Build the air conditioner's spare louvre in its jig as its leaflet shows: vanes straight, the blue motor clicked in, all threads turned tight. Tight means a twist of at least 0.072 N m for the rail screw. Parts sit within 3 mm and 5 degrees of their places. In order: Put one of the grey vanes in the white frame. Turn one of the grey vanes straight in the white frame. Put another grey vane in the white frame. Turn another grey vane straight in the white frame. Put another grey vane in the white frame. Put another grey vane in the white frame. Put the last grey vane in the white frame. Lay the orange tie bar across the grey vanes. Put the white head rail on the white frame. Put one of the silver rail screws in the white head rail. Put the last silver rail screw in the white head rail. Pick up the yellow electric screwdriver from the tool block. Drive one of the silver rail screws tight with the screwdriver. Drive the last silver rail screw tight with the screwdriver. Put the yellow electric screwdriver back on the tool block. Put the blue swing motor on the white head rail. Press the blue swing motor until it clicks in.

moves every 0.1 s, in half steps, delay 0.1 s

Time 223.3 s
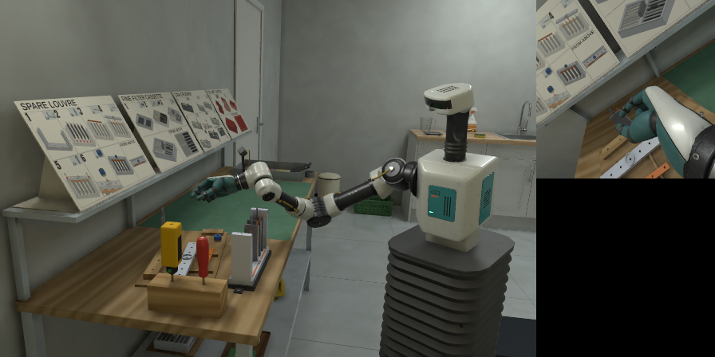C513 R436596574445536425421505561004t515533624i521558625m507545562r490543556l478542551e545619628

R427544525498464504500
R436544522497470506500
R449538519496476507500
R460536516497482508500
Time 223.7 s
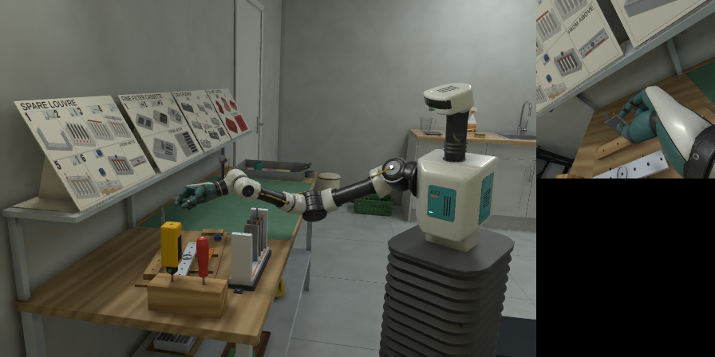C513 R423604578462533414409503541004t515533624i521558625m507545562r490543556l478542551e541614625

R474528511498488507500
R486520508498492504500
R496508504
hold
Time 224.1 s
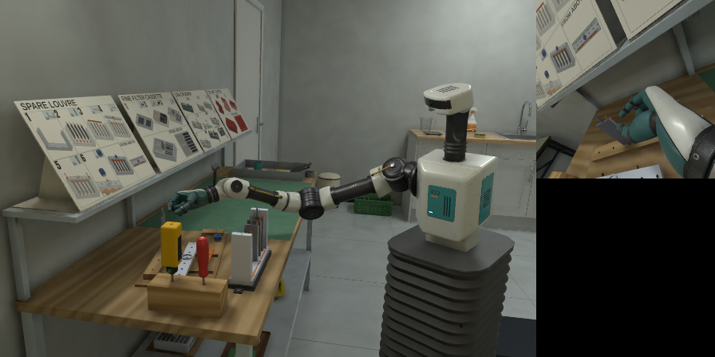C513 R419609579467530411406500535004t515533624i521558625m507545562r490543556l478542551e539611621

R503498500500500500500
hold
hold
hold
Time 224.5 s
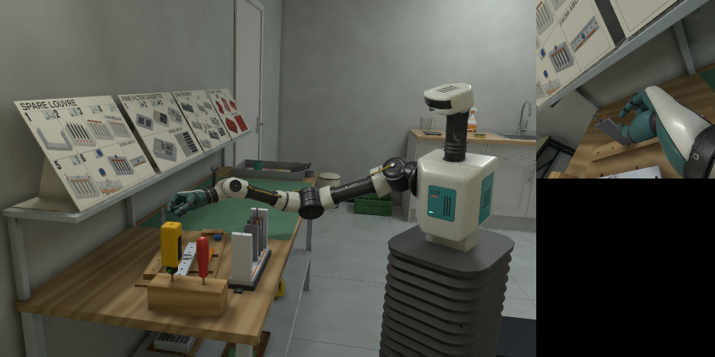C513 R419609579467530411406500535004t515533624i521558625m507545562r490543556l478542551e538611621

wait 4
R506496500
hold
hold
R506494500
hold
hold
Rt500496500i496507500m499499512r500497510l501497509
hold
hold
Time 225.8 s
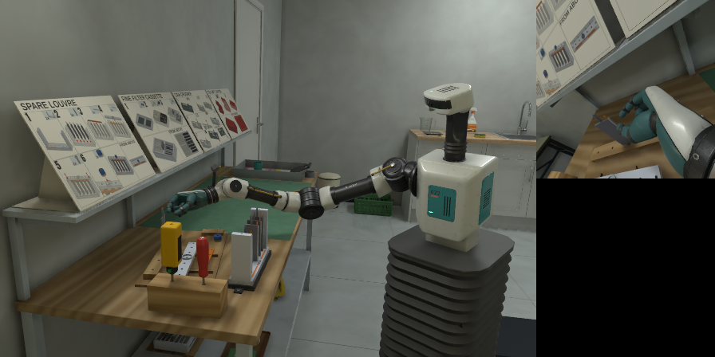C513 R419609579467530411406500535006t515531624i519561625m506543568r490541560l479540555e538611621

Ri497502500l500500502
R499498493501496499500i499501500
R491504479501490499500i499500500
R485508461500488500500i499500500
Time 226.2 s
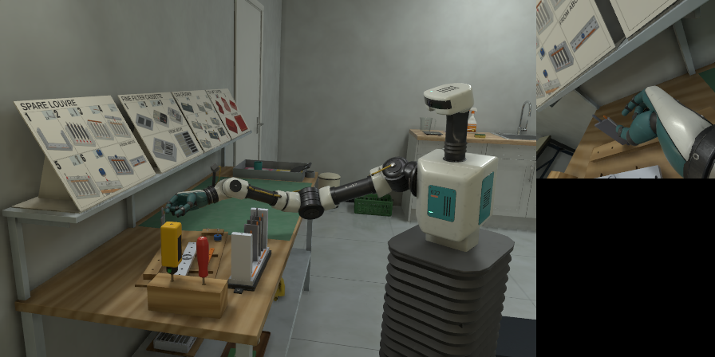C513 R418610579469531410406500533011t515529624i516565625m506544574r490540566l479539560e537609617

R488512453500492500500
R494508459
R498504469
R500500480
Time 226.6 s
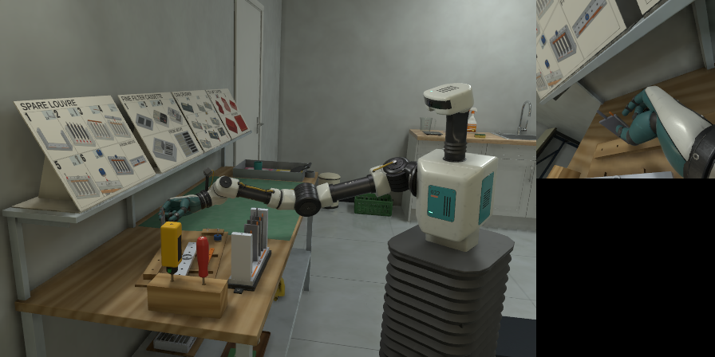C513 R415613570473531409404500528011t515529624i515565625m506544574r490540566l479539560e533603608

hold
hold
hold
hold
hold
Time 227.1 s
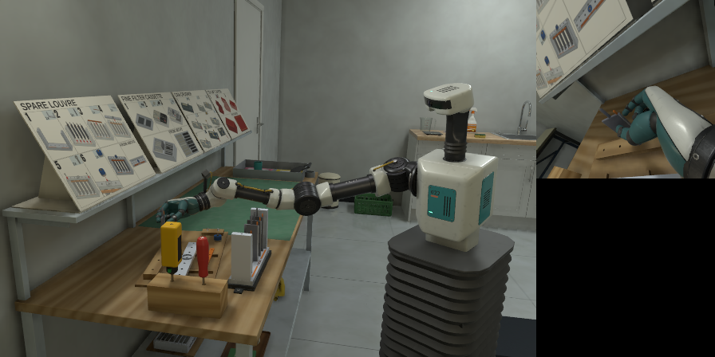C513 R414613568473531409404500528011t515529624i515565625m506544574r490540566l479539560e533602606

R508494500
R511494500
hold
hold
hold
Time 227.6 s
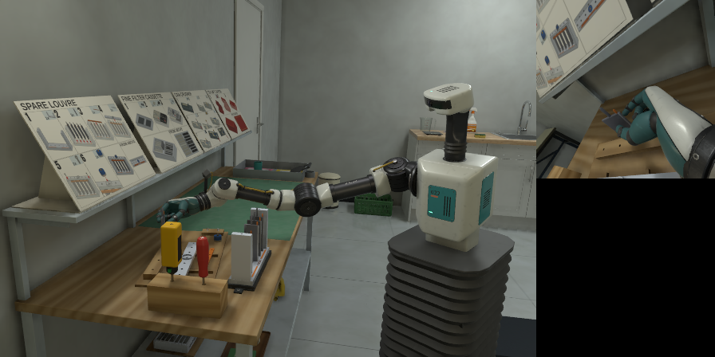C513 R415613569473531409404500528011t515529624i515565625m506544574r490540566l479539560e533604607

hold
Rt500504500i500495500
hold
Rt500504500i500495500
Rt500504500i501495500
Ri501495500
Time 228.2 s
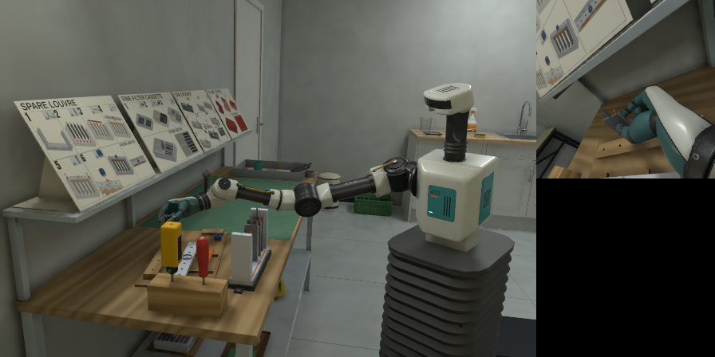C513 R415613569473531409404500528005t515533624i515561625m506544574r490540566l479539560e533603607

Rt500504500i501495500
Rt499504500i500495500
Ri500495500
Rt500504500i501495499
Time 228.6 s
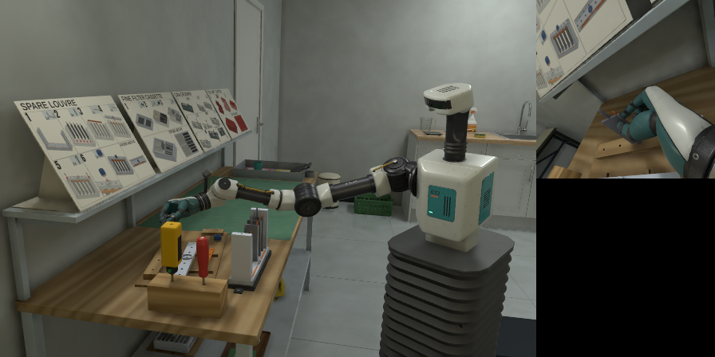C513 R415613569473531409404500528000t515536624i516555626m506544574r490540566l479539560e533603607

Rt501509497i502490496m500500499l500500499
Rt503520492i504481491m501500497r500500497l501500497
Rt504528487i505474486
Rm500500497
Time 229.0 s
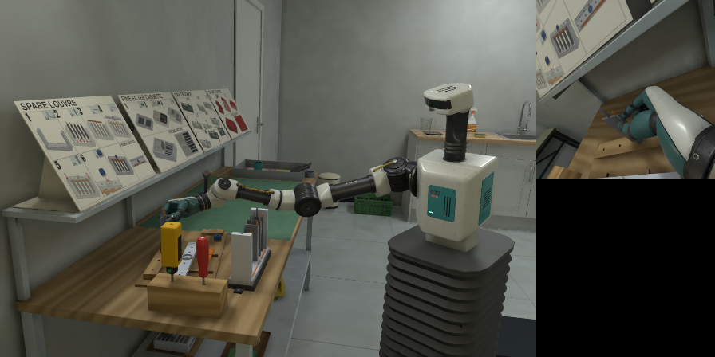C513 R415613569473531409404500528000t515538624i516553625m506544573r490540565l479539558e533603607

Ri505474487m500500497r500500497l501500498
Rt503526488m500500497l500500498
Rm500500497r500500497l500500498
Ri505474486m500500497r500500497l500500498
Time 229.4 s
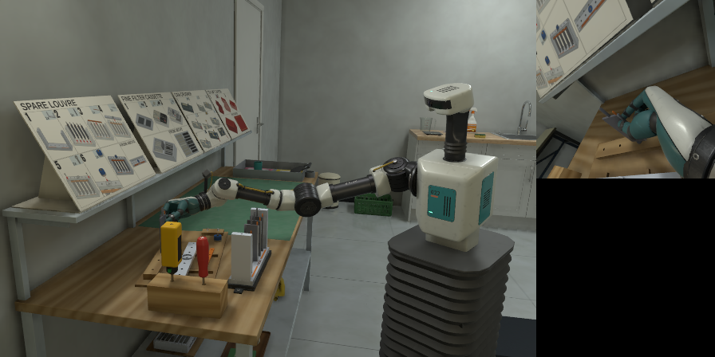C513 R415613569473531409404500528000t515539624i517552625m506544569r490540561l479539555e533603607

R506492500
R507478499m500500497r500501497l500501498
R510460499
R523452498501504499500m500500497l500501498
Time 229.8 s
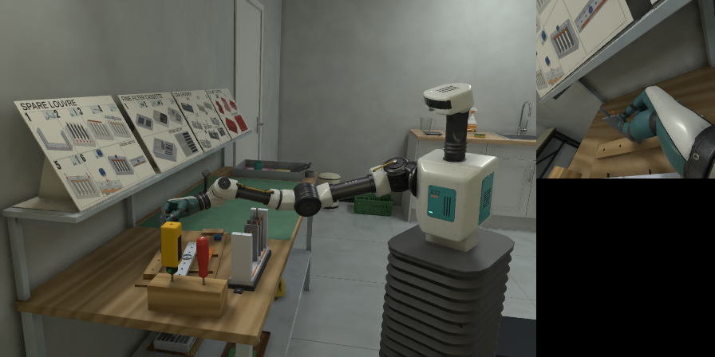C513 R415612568473531409404501528000t515539624i517552625m506544566r491540558l479539553e533603607

R538452494503508497500
R547456488504512496500m500501498r499501499l500501499
R553448486504518496500
R561442483504524493500
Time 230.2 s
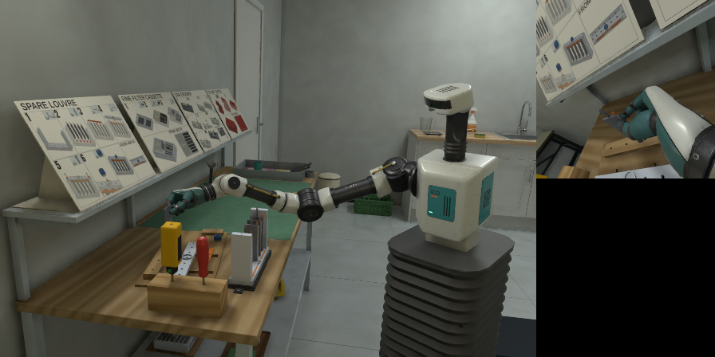C513 R420604567469534411406502533000t515539624i517552625m506544563r490541557l479541551e537611612

R571438479504530493500r500502499l500501500
R580440476504536493500
R583448474504538496500
R581458472501540499500
